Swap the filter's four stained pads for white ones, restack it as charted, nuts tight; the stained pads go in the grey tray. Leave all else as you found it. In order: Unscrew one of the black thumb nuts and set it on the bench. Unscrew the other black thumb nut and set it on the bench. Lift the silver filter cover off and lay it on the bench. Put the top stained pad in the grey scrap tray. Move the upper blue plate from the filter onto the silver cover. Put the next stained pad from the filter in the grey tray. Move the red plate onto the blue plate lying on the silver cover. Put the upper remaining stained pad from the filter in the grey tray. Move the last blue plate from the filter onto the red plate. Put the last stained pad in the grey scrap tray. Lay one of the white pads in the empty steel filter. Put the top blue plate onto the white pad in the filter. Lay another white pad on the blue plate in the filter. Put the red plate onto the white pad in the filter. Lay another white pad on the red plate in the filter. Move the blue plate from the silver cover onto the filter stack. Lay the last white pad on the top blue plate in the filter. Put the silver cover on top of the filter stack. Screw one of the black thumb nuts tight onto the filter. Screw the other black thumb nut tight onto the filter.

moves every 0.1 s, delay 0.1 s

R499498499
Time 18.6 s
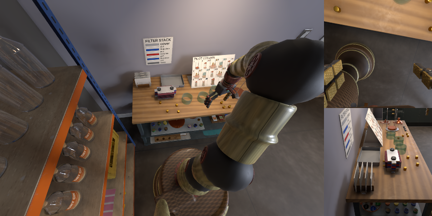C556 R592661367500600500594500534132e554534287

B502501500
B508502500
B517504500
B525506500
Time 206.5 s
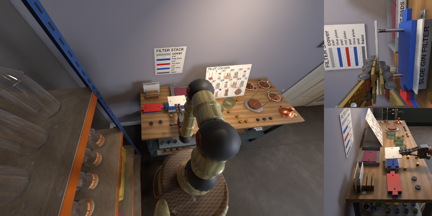C556 R533702387489507599501600493003e541594330

hold
hold
hold
hold
R500507499498499499500
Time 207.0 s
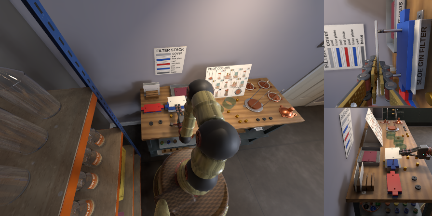C556 R533703387489507599501600493003e541594331

R500517499495499499500
R500519500494500499500
R500517500495500500500
R500514499497500500500
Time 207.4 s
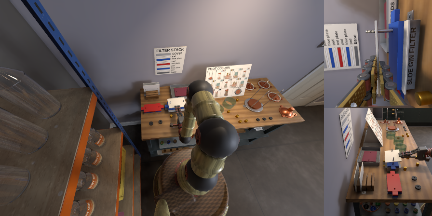C556 R533710387488513598502599487003e541597333

R501511499498500500510
R500505499499500500507
R500500499
hold
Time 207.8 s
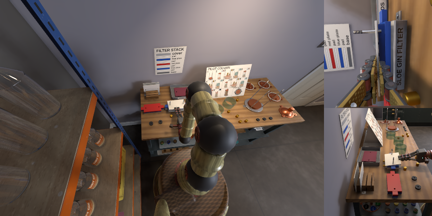C556 R533714387488516598502599485003e541600333

hold
hold
hold
hold
R502498489
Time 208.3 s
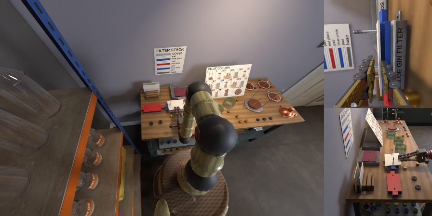C556 R533714387488516598502599485013e541600333

R503497479
R503488477
R502477482
R499464490499500500500
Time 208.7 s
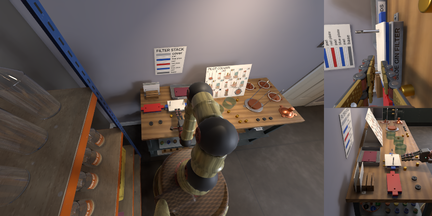C556 R534711379488516598502599484013e543596330

R494456499496499500511
R485466505490499501500
R478483508484498501519
R474493509482498501500
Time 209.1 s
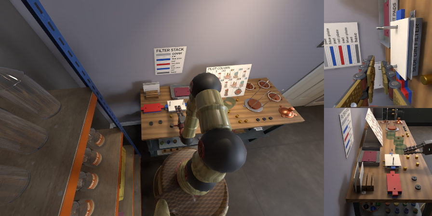C556 R530697380487527596501596473013e537571320

R475495509481499501528
R475496508481499500500
R475496508481498500525
R475497508481498500500
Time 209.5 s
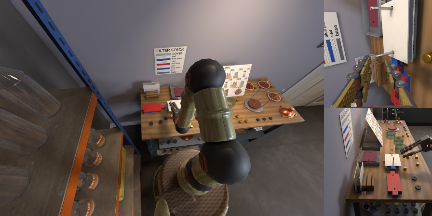C556 R518695384485552584502585448038e531554310

R476498508481498499516
R476499508481498499500
R475500508481498498514
R475502507480498498500
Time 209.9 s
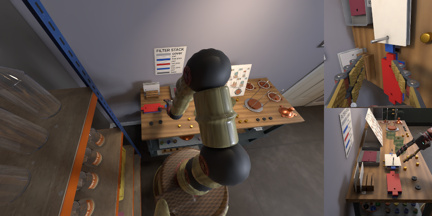C556 R507695388484573566504567426059e528546306

R477502507481498498515
R484501505487499498500
R491500502492499498500
R493499501494499499500
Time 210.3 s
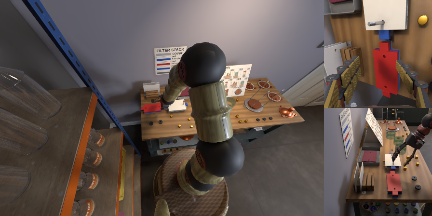C556 R499697391486587547508548413076e525545308

R493499502495499499500
R492499502495500500500
R491499502495500499500
R492501503494500498508
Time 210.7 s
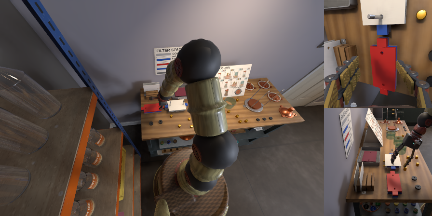C556 R495697392486591539509540409076e523545312

R487505505489500496500
R479506507484500495517
R475506508482500495500
R475508508483500494524
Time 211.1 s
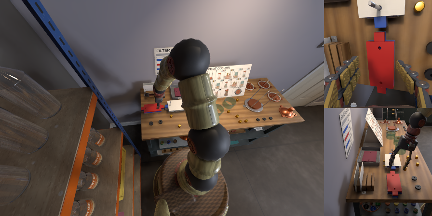C556 R487700395493597521511522403076e516551321

R479514507485500495500
R484519505488500496500
R492521502494500498500
R498518500
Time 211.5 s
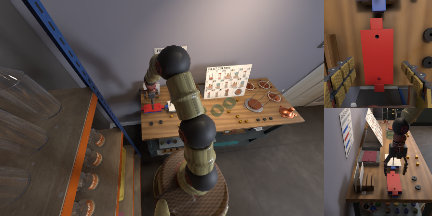C556 R479707397500600500512500401100e509562331

R502510498
hold
hold
R501499500500500500500
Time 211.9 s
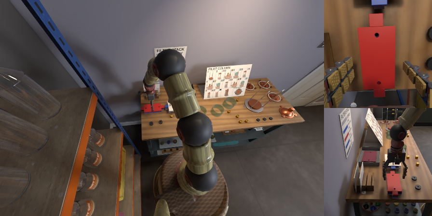C556 R479711397500600500512500401100e508563332

R501499500
hold
hold
hold
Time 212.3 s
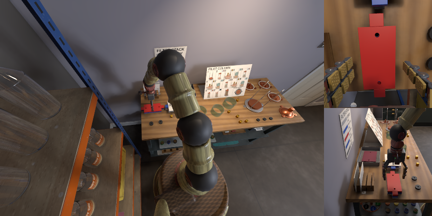C556 R479711397500600500512500401100e508564332

R502498498
hold
R502498499
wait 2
R501500499500500500495
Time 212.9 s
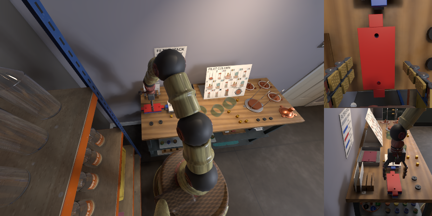C556 R479711397500600500512500401100e508563332

R501507499
R501516500
R501519500
R501517500
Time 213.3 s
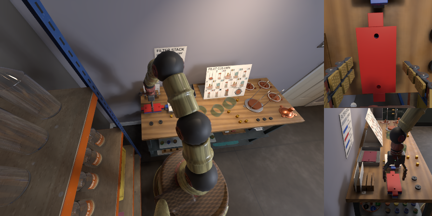C556 R479718397501600500512500401095e507567335

R501509500
R502502498
hold
R502498499500500501480
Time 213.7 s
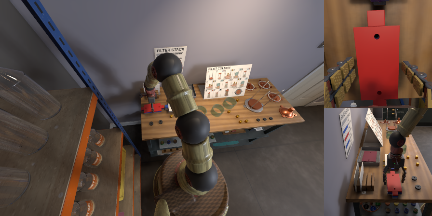C556 R479720397501600500512500401095e506569336

hold
hold
hold
hold
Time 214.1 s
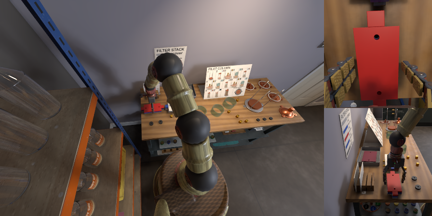C556 R479720397500600500512500401090e507569336

hold
R501498499
hold
R501498499500500500492
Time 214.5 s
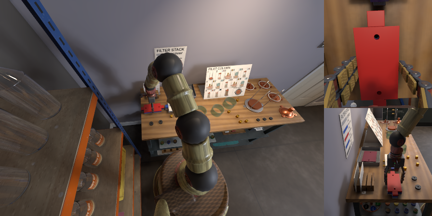C556 R479720397500600500512500401082e507569336

hold
hold
hold
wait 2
R501488500
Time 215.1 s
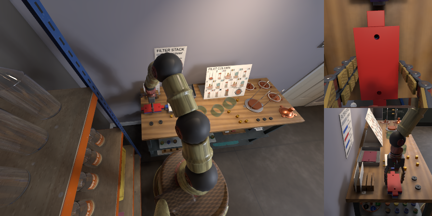C556 R479720397500600500512500401081e507569336

R501476500
R501463499
R502456499
R506451500
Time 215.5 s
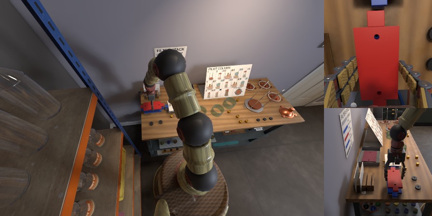C556 R479707397500600500512500401081e509561330

R513452501
R528464502
R542479503
R550491504
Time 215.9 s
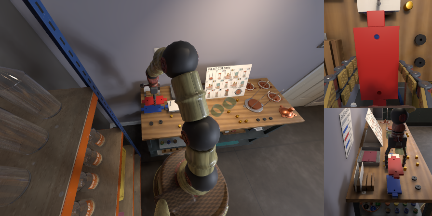C556 R490692398500600500512500401081e518552324

R552496504
R552499503
R552499503
R552498504
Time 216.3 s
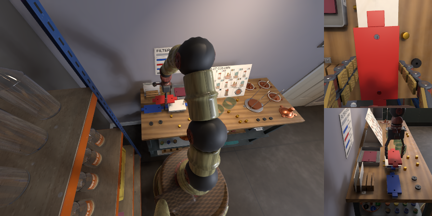C556 R512691400499600500512500401081e528550324

R551498503
R546499503
R538501502
R522508501
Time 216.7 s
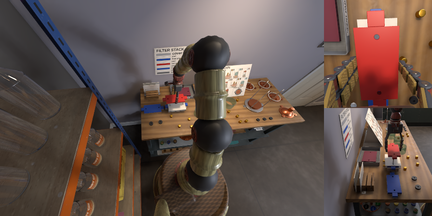C556 R532692402499600500512500401081e537550325

R507513500
R499510499
hold
hold
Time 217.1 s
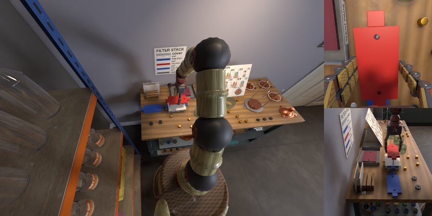C556 R534696402500600500512500401081e538552327

hold
hold
hold
R499499499
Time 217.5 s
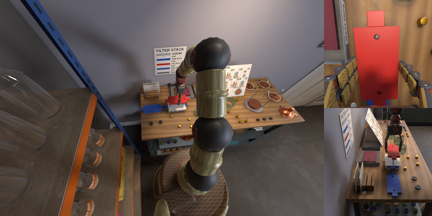C556 R534696402500600500512500401081e537552327

R498499499
hold
hold
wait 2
R501500498
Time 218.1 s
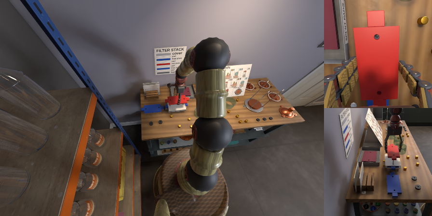C556 R533697402500600500512500401081e537552327

R501502498
R500503499
R500503499
R500503499
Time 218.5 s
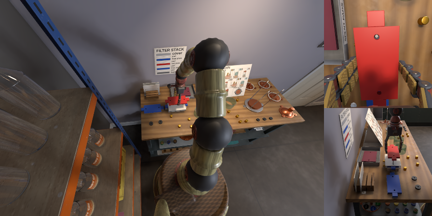C556 R533698402500600500512500401081e537553328

R500502499
hold
hold
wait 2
R500509499
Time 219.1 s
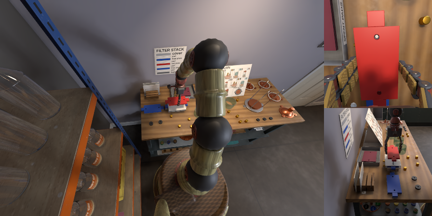C556 R533699402500600500512500401081e537554329

R500520499
R500524499
R500521499
R500517498
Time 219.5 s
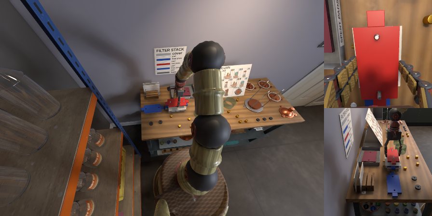C556 R533708402500600499512499401082e537559334

R500512498501500500513
R500505498
hold
hold
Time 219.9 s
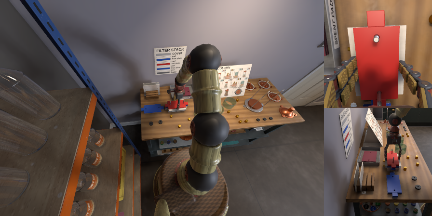C556 R533713402500600500512500401081e537561335

hold
hold
hold
hold
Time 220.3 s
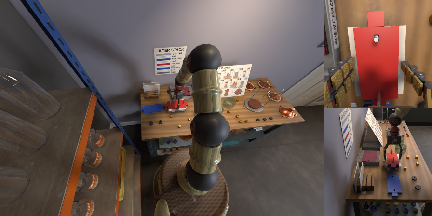C556 R533713402500600500512500401095e537561335

hold
R500499499
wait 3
R500487499
R500475499
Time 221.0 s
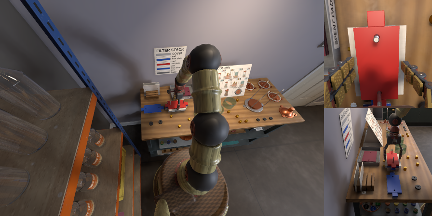C556 R533713402500600500512500401095e537560335

R500462499
R499456499500500500497
R493454504
R486460509499500500486
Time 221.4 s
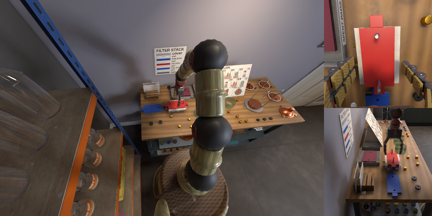C556 R533697402500600501512501401095e537551326

R473476518
R461492526499499500479
R456499530
R456498530500500500484
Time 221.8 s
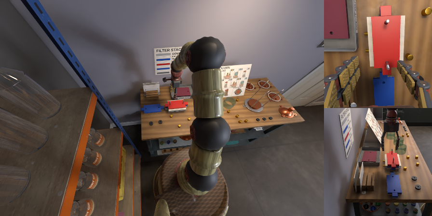C556 R520688412500600500513499401070e530555331

R457496529
R457497528501500501481
R457497529
R457498530501500501484
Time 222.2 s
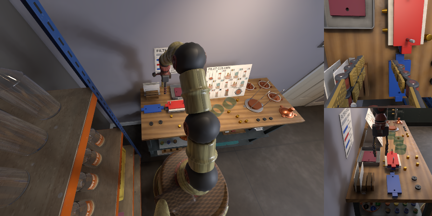C556 R501688425500600499513499401047e521564338

R457498530
R457498529501500500483
R460497527
R465497524501500501493
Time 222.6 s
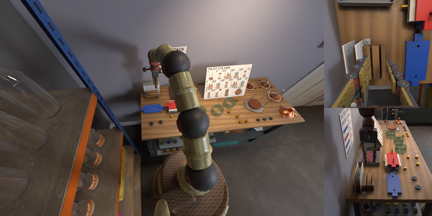C556 R482687438501600500512499401026e511577346

R474498519
R482498513
R492498506
hold
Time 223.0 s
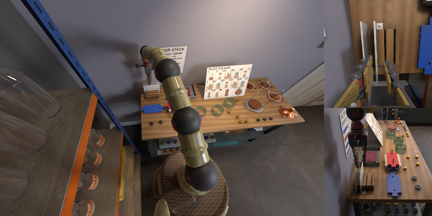C556 R471687445500600500513500401022e507585350

hold
hold
R501499499500500500500
R502503499500500500496
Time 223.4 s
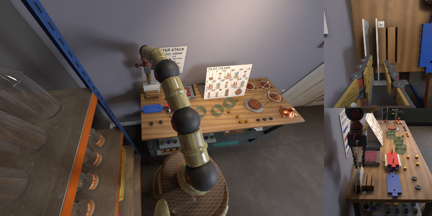C556 R471687445500600500513500401022e507585350

R505511499
R507516499500500500495
R506518500
R504517500
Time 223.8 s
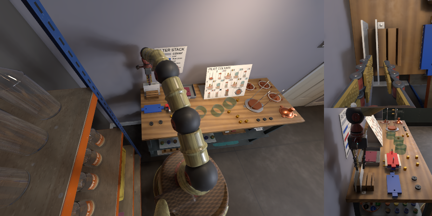C556 R473693445500600500513500401019e507588351

R502516499
R501510498
R501503499
hold
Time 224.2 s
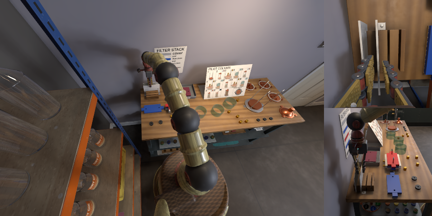C556 R473699445500600500513500401017e507590352

R502498498500500500483
hold
hold
hold
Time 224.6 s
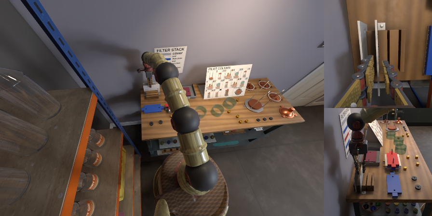C556 R473699445500600500513500401017e507590352

hold
R501498499
hold
hold
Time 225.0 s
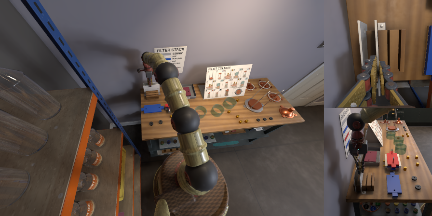C556 R473699445500600500513500401004e507590352

hold
hold
hold
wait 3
R503498499
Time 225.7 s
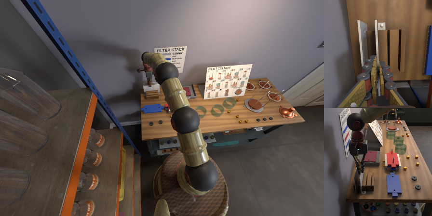C556 R473699445500600500513500401003e507590352

hold
hold
hold
R501487499
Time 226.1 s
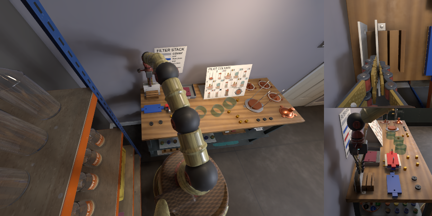C556 R473699445500600500513500401003e507590352

R501475498
R502465498501500501500
R505465495502500501500
R511474490506500502500
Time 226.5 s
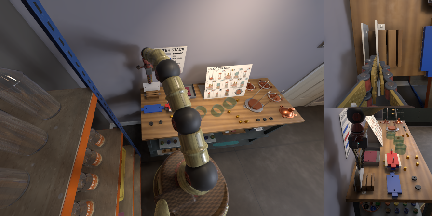C556 R474687445500600502513502401003e509582348

R517487483510500504500
R523496477514500505500
R526498475517500505500
R527500474517500505500
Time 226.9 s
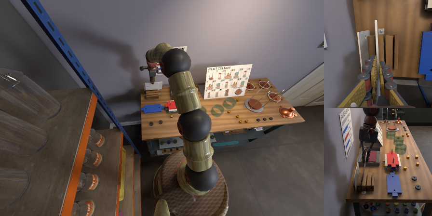C556 R482684436493597522512523403003e516562334

R526501474517500504500
R526502475518500504500
R526502475518500504500
R526502474518501504500
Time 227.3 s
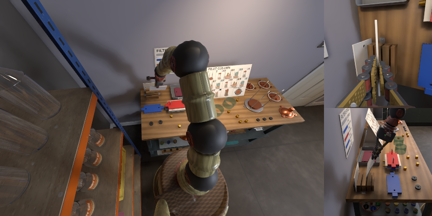C556 R494685426486587547509549413003e524551320

R526502474518501503500
R527503475518501502500
R528503476518501502500
R527504475518502502500
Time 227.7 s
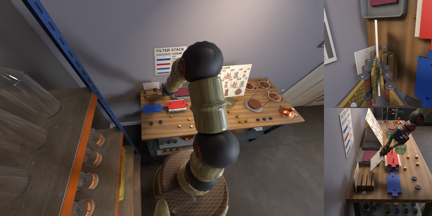C556 R504687415484570569506571430003e528549313

R527504475518502502500
R526504475519502501500
R526504476519502501500
R526505475519501501500
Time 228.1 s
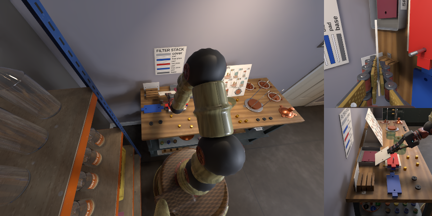C556 R515689404484548586502587451003e531555315

R527506475519501500500
R527506475519502500500
R526506476519503500500
R524508478518503500500
